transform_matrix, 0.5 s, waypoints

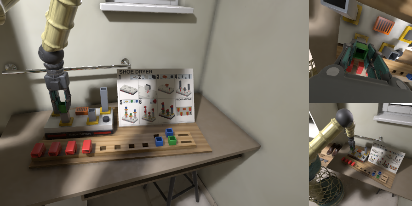R 635 33 174, 1 0 -100, 49 -87 0, 31. Camera 72 -561 633, 83 24 -51, 32 -95 6
matrix: 0.873 0.488 0.006 0.635 0.488 -0.873 0.000 0.033 0.005 0.004 -1.000 0.174; gripper: 0.031

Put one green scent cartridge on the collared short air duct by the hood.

matrix: 0.873 0.487 0.006 0.635 0.487 -0.873 0.000 0.033 0.005 0.002 -1.000 0.161; gripper: 0.025
